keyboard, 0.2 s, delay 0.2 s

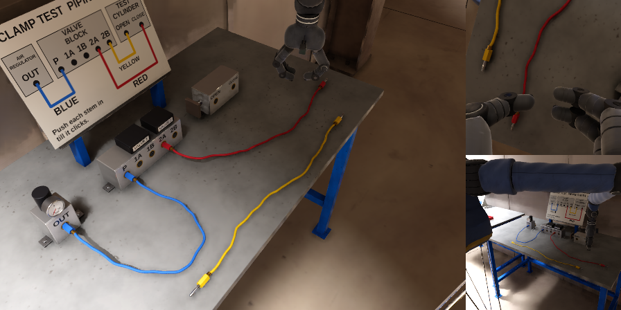R 194 709 990, 0 100 0, -97 0 26, 25, tips 0 -24 159, 15 23 160, -15 23 160. Base. Camera 807, 0 73 69, 100 1 0

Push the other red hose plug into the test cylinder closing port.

> d30 f18 w27 e2
